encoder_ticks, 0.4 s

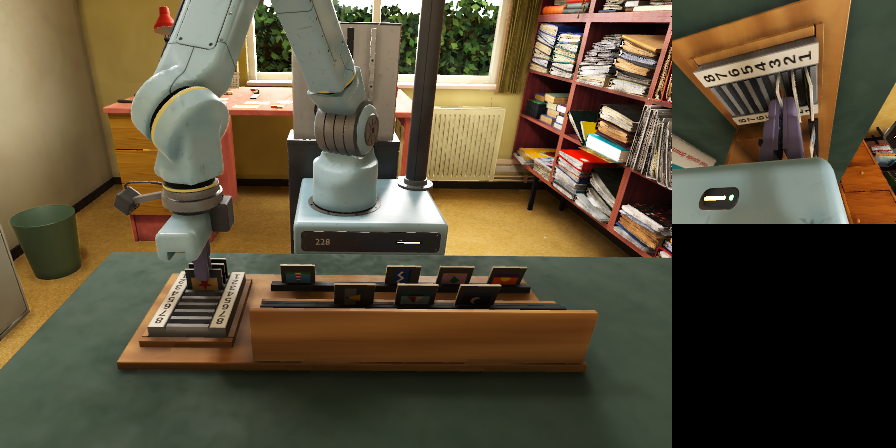R joints 29 32 7 107 -18 49 -122, 507 -197 64, -1 1 -100, -100 0 1, 2. Torso joints 493. Base. Camera 995 -36 355, -91 2 -42, 1 100 2
2378,2414,2127,3262,1844,2605,661,2,493,0,0,2048

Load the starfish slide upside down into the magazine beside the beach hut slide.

2378,2415,2127,3262,1844,2604,662,21,493,0,0,2048
